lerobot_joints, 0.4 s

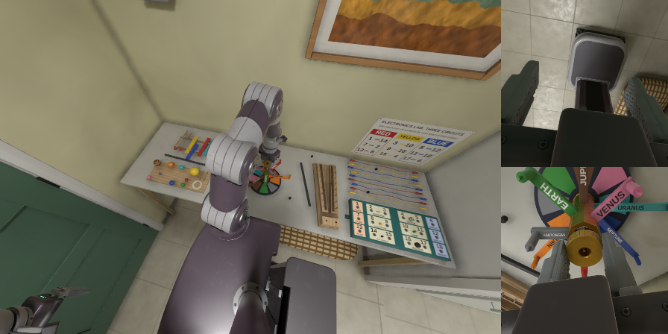R joints 100 26 42 89 0 24 -163, -3 -553 196, 0 1 -100, 89 -45 0, 37. L joints -4 21 16 108 0 35 4, 422 159 313, 0 0 -100, 0 -100 0, 94. Torso joints 841. Base. Head -75 58. Camera -42 -69 923, 14 -51 -85, -97 -26 0
{"right_j1.pos": 99.9, "right_j2.pos": 25.9, "right_j3.pos": 42.2, "right_j4.pos": 88.5, "right_j5.pos": -0.2, "right_j6.pos": 23.8, "right_j7.pos": -162.7, "right_grip.pos": 40, "left_j1.pos": -4.4, "left_j2.pos": 21.3, "left_j3.pos": 15.6, "left_j4.pos": 108.3, "left_j5.pos": 0.1, "left_j6.pos": 34.8, "left_j7.pos": 4.4, "left_grip.pos": 100, "t1.pos": 841.2, "forward.pos": 0.0, "left.pos": 0.0, "turn_left.pos": 0.0, "pan.pos": -74.9, "tilt.pos": 57.9}

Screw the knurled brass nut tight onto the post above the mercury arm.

{"right_j1.pos": 99.9, "right_j2.pos": 28.2, "right_j3.pos": 42.9, "right_j4.pos": 87.2, "right_j5.pos": -0.2, "right_j6.pos": 22.0, "right_j7.pos": -162.7, "right_grip.pos": 36, "left_j1.pos": -4.5, "left_j2.pos": 21.3, "left_j3.pos": 15.6, "left_j4.pos": 108.3, "left_j5.pos": 0.0, "left_j6.pos": 34.8, "left_j7.pos": 4.5, "left_grip.pos": 100, "t1.pos": 841.2, "forward.pos": 0.0, "left.pos": 0.0, "turn_left.pos": 0.0, "pan.pos": -74.9, "tilt.pos": 57.9}
